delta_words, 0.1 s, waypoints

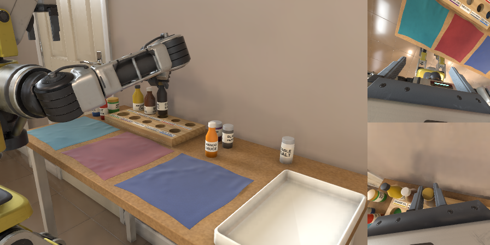R -89 261 1217, 23 64 73, 95 0 -30, 24. L -446 51 977, 0 100 0, 87 0 -49, 110. Base. Camera 426, 0 33 94, 100 0 0

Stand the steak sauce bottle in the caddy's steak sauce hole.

R right 1 down 1 near 1 tipaway 0 close 24 L right 0 B500500500
